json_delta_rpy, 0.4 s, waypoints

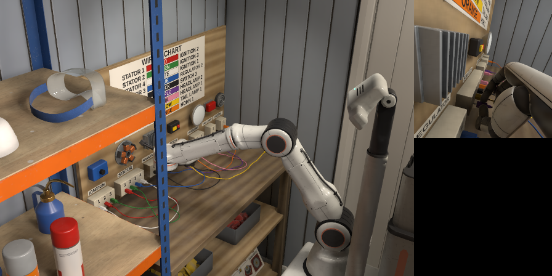R 755 -56 50, 45 -33 -83, -9 -94 33, 0, tips 22 53 155, 27 79 158, 9 64 89, -14 61 79, -31 60 72. Base. Camera -291 1284 1011, 50 -74 -45, -83 -56 1

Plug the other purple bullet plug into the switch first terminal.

{"arm": {"position": {"x": 6.6, "y": -0.1, "z": 0.3}, "rotation": {"roll": -0.2, "pitch": -0.7, "yaw": 0.0}, "thumb": {"thumb_x": 6.0, "thumb_y": 21.8, "thumb_z": -11.9}, "index": {"index_x": 3.3, "index_y": -21.1, "index_z": -13.2}, "middle": {"middle_x": 0.0, "middle_y": 0.0, "middle_z": -0.1}, "ring": {"ring_x": -0.2, "ring_y": 0.4, "ring_z": -0.3}, "little": {"little_x": 0.9, "little_y": -0.7, "little_z": 0.8}}, "base": {"forward": 0.1, "left": 0.0, "turn_left": 0.0}}
